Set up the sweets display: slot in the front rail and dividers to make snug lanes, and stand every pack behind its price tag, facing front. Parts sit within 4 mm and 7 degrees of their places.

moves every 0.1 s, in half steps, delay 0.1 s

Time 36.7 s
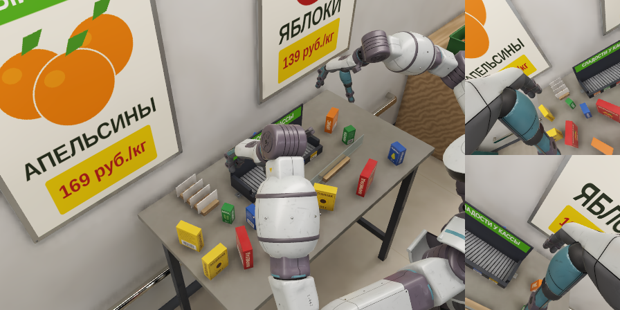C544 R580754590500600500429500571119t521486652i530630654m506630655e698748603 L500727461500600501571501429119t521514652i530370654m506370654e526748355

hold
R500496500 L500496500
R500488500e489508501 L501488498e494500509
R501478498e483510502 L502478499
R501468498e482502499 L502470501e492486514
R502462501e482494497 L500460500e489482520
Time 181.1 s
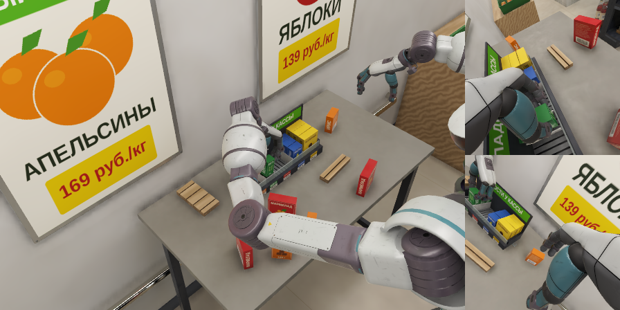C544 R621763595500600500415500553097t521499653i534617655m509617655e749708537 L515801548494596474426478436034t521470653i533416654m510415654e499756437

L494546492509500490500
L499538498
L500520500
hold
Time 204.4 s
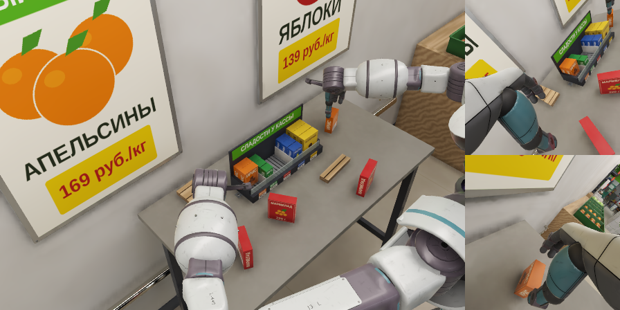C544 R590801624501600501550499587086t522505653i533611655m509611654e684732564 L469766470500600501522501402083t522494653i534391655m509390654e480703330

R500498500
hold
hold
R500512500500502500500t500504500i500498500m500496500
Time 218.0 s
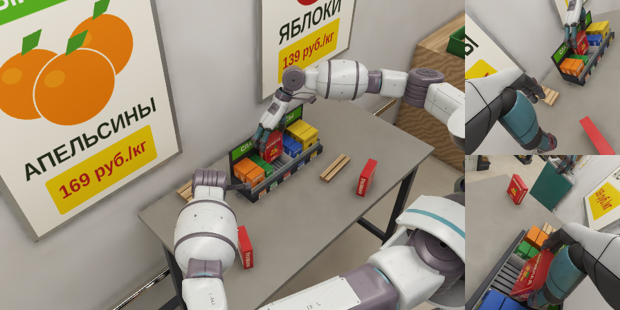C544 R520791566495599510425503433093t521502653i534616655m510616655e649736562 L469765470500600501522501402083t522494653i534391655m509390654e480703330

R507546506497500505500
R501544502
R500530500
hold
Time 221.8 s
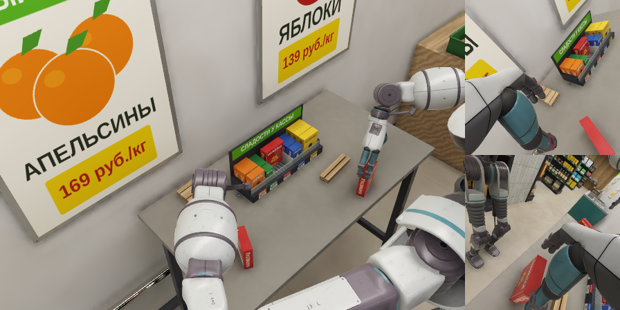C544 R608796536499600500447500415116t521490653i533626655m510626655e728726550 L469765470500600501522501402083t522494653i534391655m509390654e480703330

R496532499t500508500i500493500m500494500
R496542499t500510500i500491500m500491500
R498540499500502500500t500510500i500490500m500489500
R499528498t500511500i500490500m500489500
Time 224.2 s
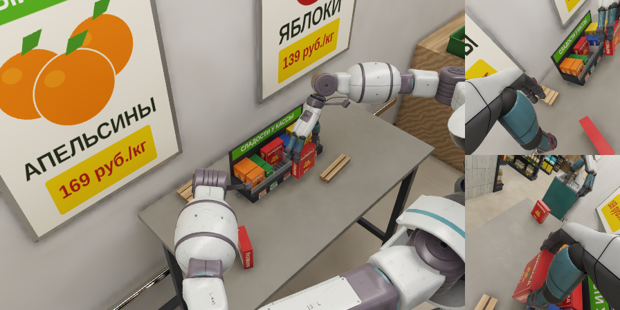C544 R546788548500600498428499431092t521503653i533615655m509616654e673736564 L469766470500600501522501402083t522494653i534391655m509390654e480703330

R463502509
hold
hold
R502500501
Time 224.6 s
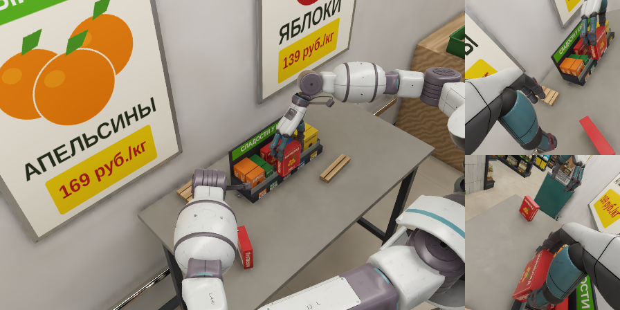C544 R535787550500600498425499434092t521503653i533615655m509616654e663736563 L469766470500600501522501402083t522494653i534391655m509390654e480703330

hold
hold
R500498500
R491498510502500499500
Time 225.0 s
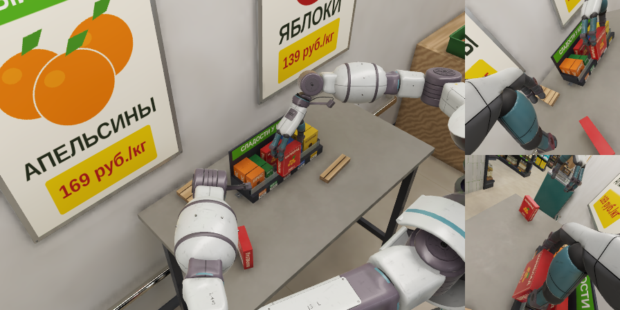C544 R535788550499600499425499434092t521503653i533615655m509616654e664736563 L469766470500600501522501402083t522494653i534391655m509390654e480703330

R476498527504500499500
R463500540506500500500
R457502545506502500500
R464504534507500498500
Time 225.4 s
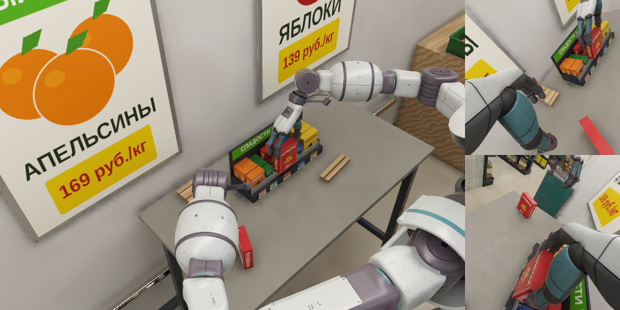C544 R532788555500600501425501434093t521503653i533615655m509616654e659736563 L470765470500600501522501402083t522494653i534391655m509390654e480703330

R481506516505500497500
R494508500
R498506493
R499510498e502500501
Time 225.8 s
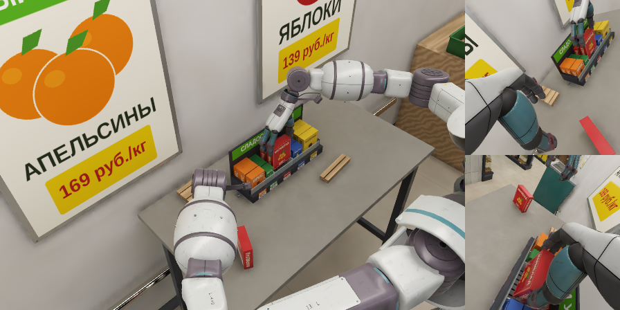C544 R527789559501600504425504434092t521503653i533615655m509616654e653736562 L469766470500600501522501402083t522494653i534391655m509390654e480703330

R505518503497500505500e515510500
R510534509497500510500e525522498
R506546510503500513500e528528495
R495544513508500510500
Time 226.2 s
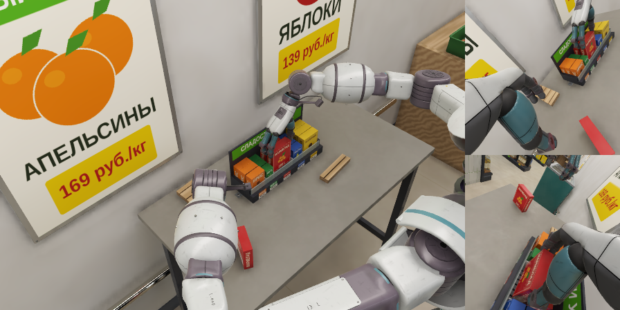C544 R527793559498600503425500434092t521503653i533615655m509616654e655738562 L469766470500600501522501402083t522494653i534391655m509390654e480703330

R482526520508500508500
R477510523
R480506520503500503500
R489506512
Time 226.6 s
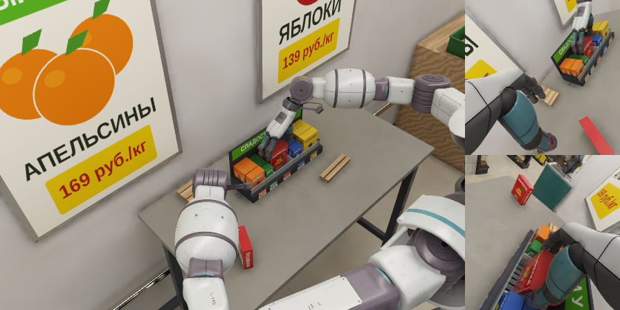C544 R525799563493599507425499434093t522503653i533615654m509616655e655741561 L470765470500600501522501402083t522494653i534391655m509390654e480703330

hold
hold
hold
hold
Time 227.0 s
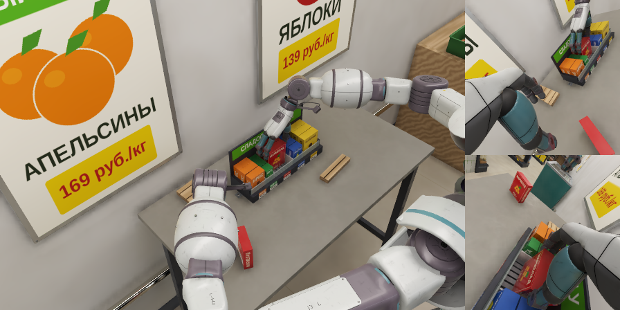C544 R523800565492599508425499434092t522503653i533616654m509616655e653741561 L470765470500600501522501402083t522494653i534391655m509390654e480703330

Rt500515501i499491501m500492500 L504494499t500501500i500499499m500499500
Rt500505500i500497500m500497500 L514492493t500504500i500495499m500496500
Rt500499500i500501500m500501500 L534514488499498502500t500508500i500492500m500492500
L552550483501496502500t500510500i500489500m500490500
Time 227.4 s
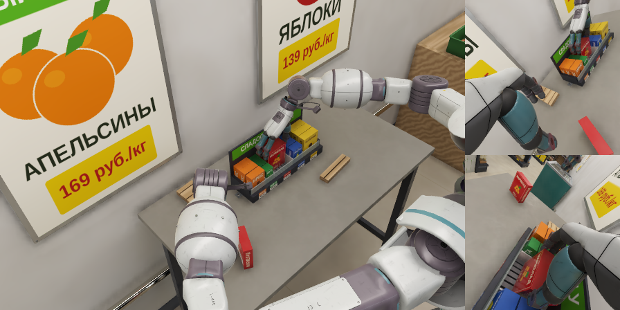C544 R523800565492599508425499434093t522502653i533616654m509616655e654741561 L471765470500600501522501402085t522495653i534390654m509389654e480703329

R500500500i500501500m500501500 L563588479t500511500i500492501m500489500
R500496500t500499500 L563606479502498499500t500509500i500494501m500491500e505518489
R500482500t500497500i500503500m500503500 L558608484501498498500i500495500e501520498
R506468502500502500500t500492500i500506500m500507500 L549594486502498501500e499518502
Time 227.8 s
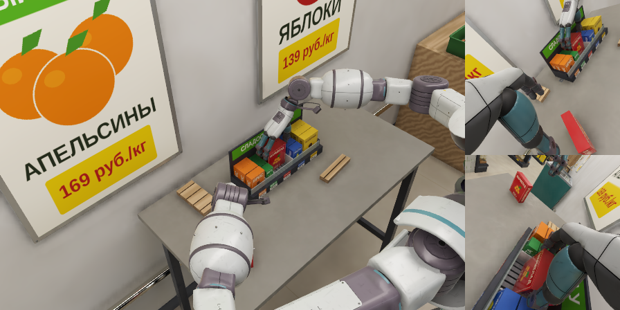C544 R523800565492599508425499434097t522500653i533618654m509618655e654741561 L483783465500600502524502403113t522509653i534377655m509375654e482708326

R529444508498512499500t500491500i500507500m500508500 L534568490502498501500e499516502
R562440510497526497500t500494500i500503500m500504500 L520544493i500499500
R594438518496540499500 L509518496
R614444523494548498500e640458510 L506504500
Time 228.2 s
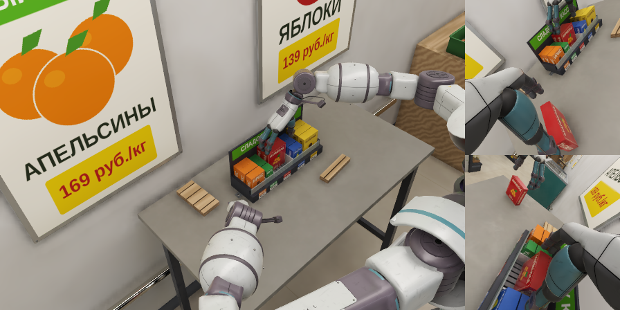C544 R529791566494600508419499441113t521491653i534625654m509625655e661737563 L489795464499600502525502403116t522510653i534374655m509374654e481710327

R625456526494552498500e649458499
R625456526494552500500e645458490
R624458524494554500500e641460481
R624458524492554498500e635460473 L498502499
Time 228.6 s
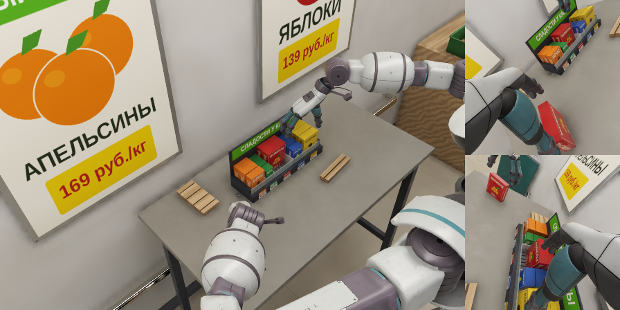C544 R556779571496600506403498477113t522491653i534624654m509625655e697727562 L490795464499600503525503403116t522510653i534374655m509374654e482710327

R624456524492554498500e629460465
R623454526494552498500e622458459
R618462524494550498500e611460456
R604464521495544497500
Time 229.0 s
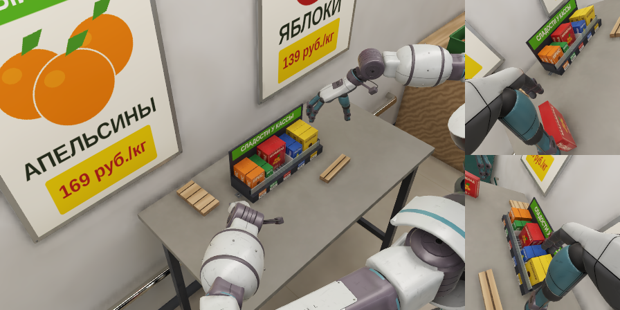C544 R578772575498600503401498510113t522491653i534624654m509625655e717720557 L489796464499600502525503403116t522510653i534374655m509374654e481710327

R576472516497532497500
R547484510497520497500
R521494506499510498500
hold
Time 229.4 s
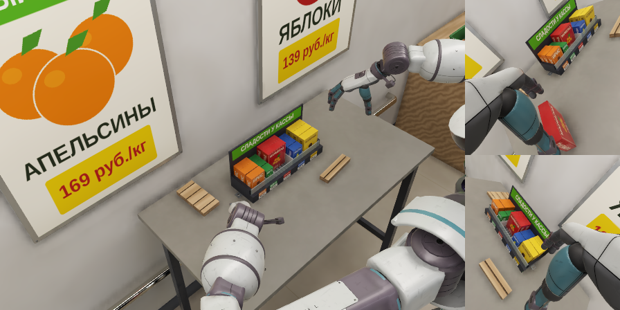C544 R595766578500600500406500534113t522491653i534624654m509625655e732715549 L490796464499600502525503403116t522510653i534374655m509374654e481710327

R499498502500500500500
hold
hold
L498516499t500496500i500503500m500504500
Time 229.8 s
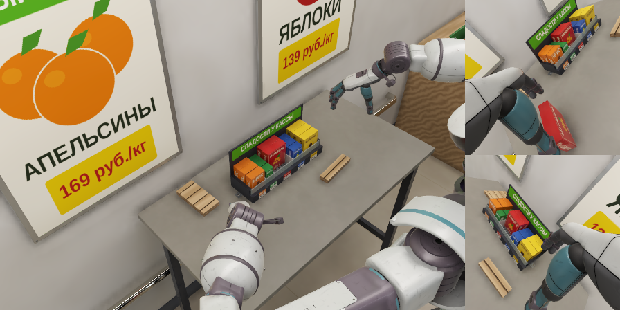C544 R595766579500600500406500535113t522491653i534624654m509625655e732715549 L489796464499600502525502403116t522510653i534374655m509374654e481710327

L496532499t500492500i500506500m500507500
R498502499 L496544499t500490500i500509500m500510500
L498540501t500490500i500510500m500511500
L500528500i500510500m500511500
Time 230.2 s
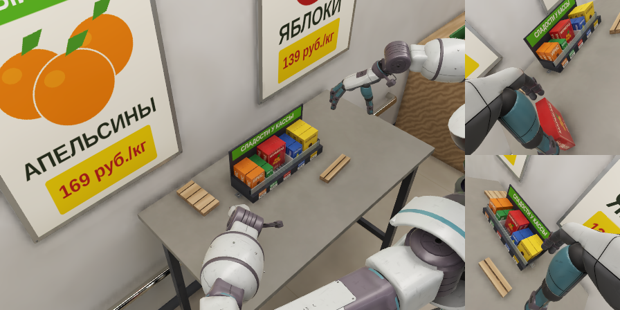C544 R595766579500600500406500535113t522491653i534624654m509625655e732715549 L489801464499600502525502403101t522502653i534381655m509381654e481712328

L500514500t499501500i500510500m500501500
Lt500493501i500499500m500501500
Lt500485501i499500500m500503500
Lt501480501i499502501m500506500
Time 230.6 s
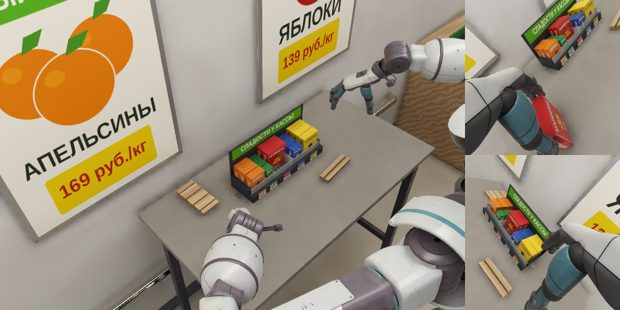C544 R595766579500600500406500535113t522491653i534624654m509625655e732715549 L489804464499600502525502403095t521501653i534386655m509386654e481713329

Li499505501
Li500507501m500509500
L501496504
L505484512498504499500
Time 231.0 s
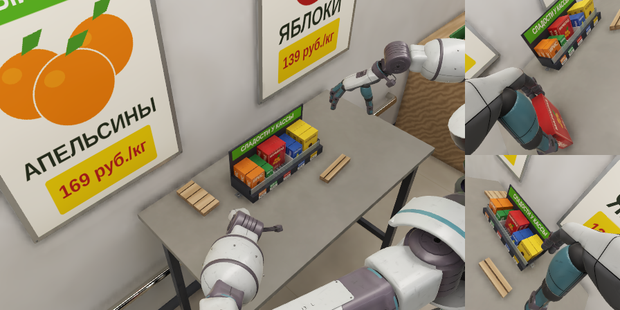C544 R595766578500600500406500535113t522491653i534624654m509625655e732715549 L489804464499600502525503403093t522499653i534385655m509385654e481713329

L518470536500512500500
L534460567500524500500
L550462596500534500500e465484596
R501502502 L559466615500542500500e462480622
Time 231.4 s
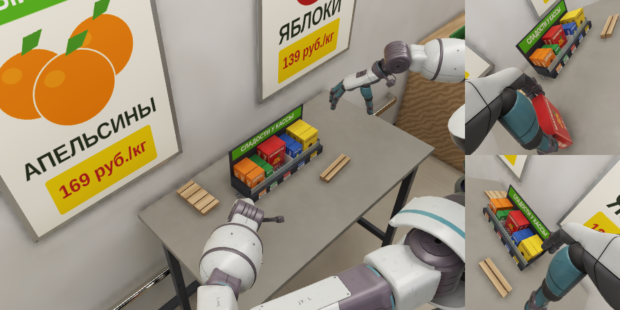C544 R595765578500600500406500535113t522491653i534624654m509625655e732715549 L495798475500600502511502401093t522498653i534385655m509385655e476711340

L563472622500544500500e467480636
L563476622500544500500e473484642
L564478620500544500500e481484644
L564478620500544500500e491488644
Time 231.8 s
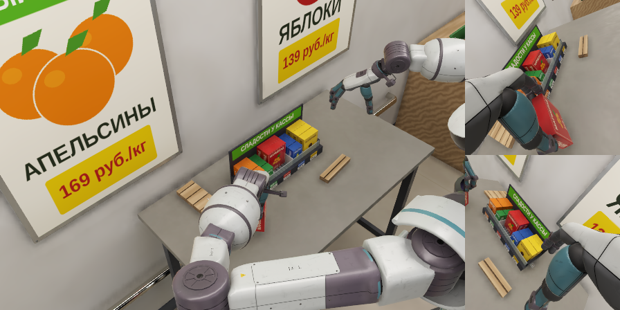C544 R595766579500600500406500535113t522491653i534624654m509625655e732715550 L508793500500600501480501402093t522498653i534385655m509385655e470708368

L563474622500544500500e500492643
L563476622501544498500e510500643
L563482622501544498500e517512641
L563478624502542501500e526518639
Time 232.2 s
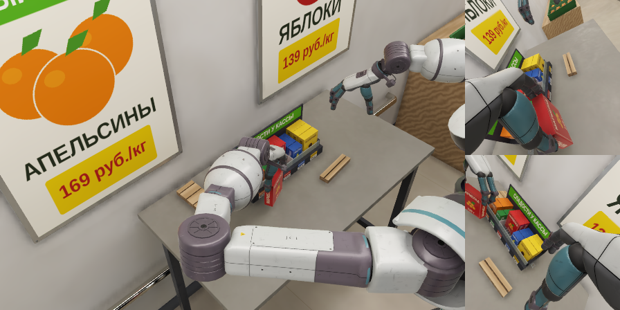C544 R595766578500600500406500535113t522491653i534624654m509625655e732715549 L519789521500600501454501411093t522498653i534385655m509385655e471707391

L560480619502542501500e535524637
L558484610502540501500e541530628
L547490591502532499500e541526606
L531500562502522501500
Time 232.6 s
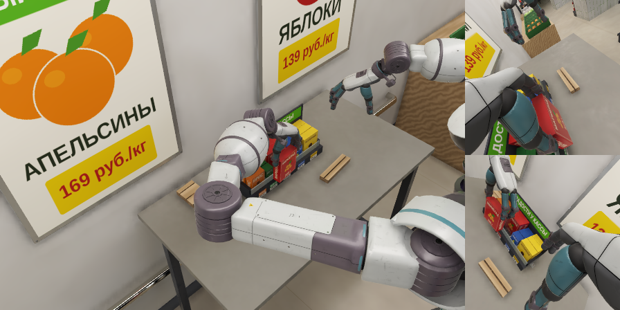C544 R595766579500600500406500535113t522491653i534624654m509625655e732715549 L531786545500600501431501428093t522498653i534385655m509385655e477711418

L515506531502512501500
L506502510
L500500500
hold
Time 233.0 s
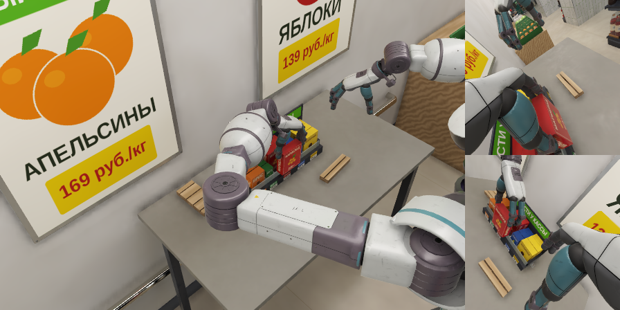C544 R595766579500600500406500535113t522491653i534624654m509625655e732715549 L534786551501600501425501434093t522498653i534385655m509385655e482715429

hold
hold
hold
L484500514501500498500
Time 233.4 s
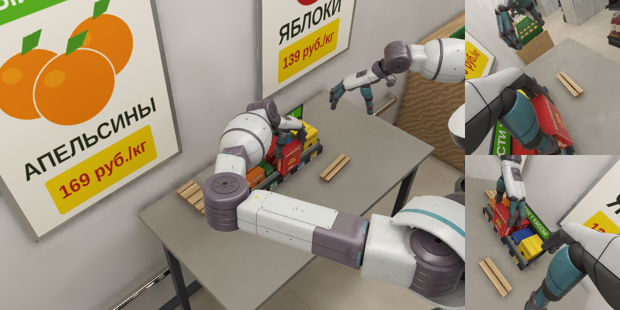C544 R595766579500600500406500535113t522491653i534624654m509625655e732715549 L534787551500600502425501433093t522498653i534385655m509385655e482715429

L468502529503500497500
L459504539503498495500
L461504537503498495500e510518519
L475506525503500495500e508514510
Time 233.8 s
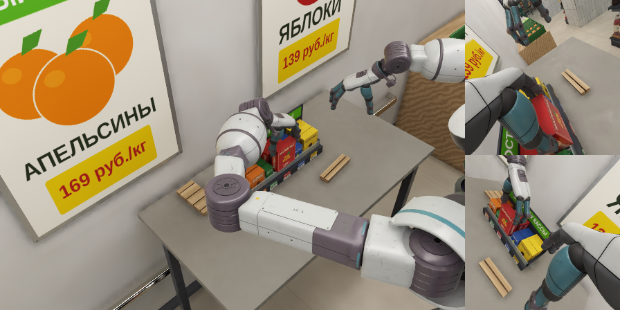C544 R595766579500600500406500535113t522491653i534624654m509625655e732715549 L529787557503600503426505433093t522498653i534385655m509385655e483718431

L488510507503500497500
L495508495
L495506495
L500512500499500504500
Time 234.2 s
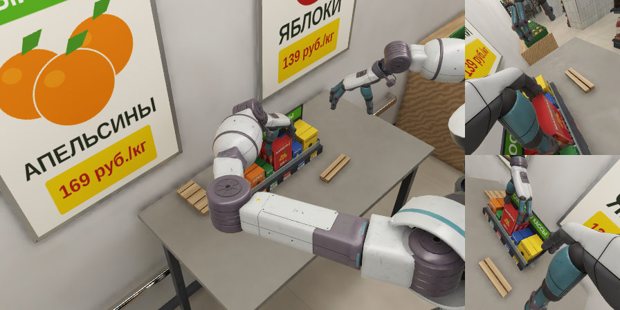C544 R595766579500600500406500535113t522491653i534624654m509625655e732714549 L526789558505600505426507433093t522498653i534385655m509385655e484721432

L507520506496500507500
L511536507494500507500
L509546504t502484501m499509500
L504544501498500501500e506516510
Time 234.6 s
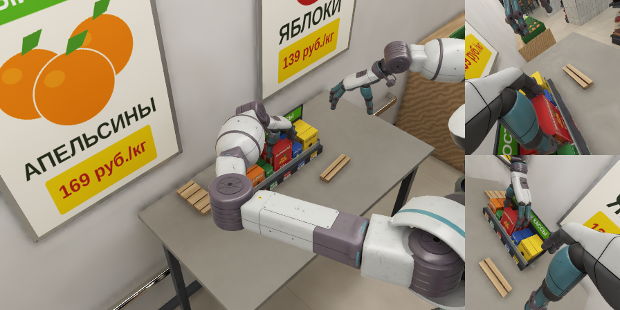C544 R595766579500600500406500535113t522491653i534624654m509625655e732715549 L527796559502600502426503433093t522498653i534385655m509385655e486723434

L501528498
L500510500
hold
hold
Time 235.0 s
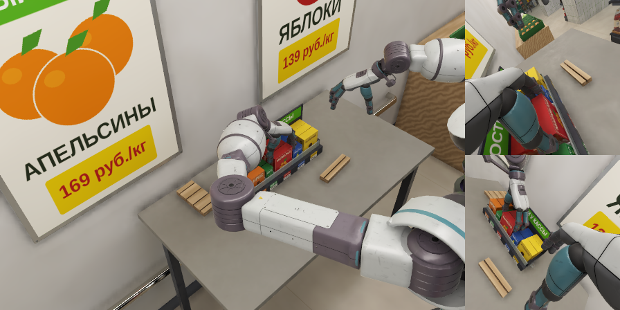C544 R595766579500600500406500535113t522491653i534624654m509625655e732715549 L527799559502600501426502433093t523499653i534385655m509385655e486724435

L500502500
Lt499484500m500508499
Lt499492501i500503501m500504500
Lt500500501i500501500m500500501
Lt500501500i500499500m500499500
hold
Lt500501500i500499500m500499500
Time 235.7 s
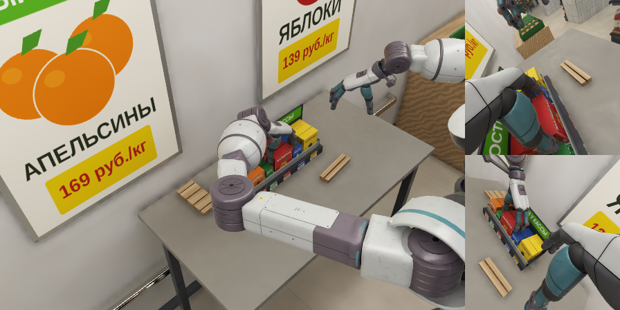C544 R595766579500600500406500535113t522491653i534624654m509625655e732715549 L527800559502600501426502433096t523500654i534384655m509384655e486724435

Li500499500m500499500
L501490498t500505500i500495500m500495500
L501476496t499507500i500492500m500492500
L501454480
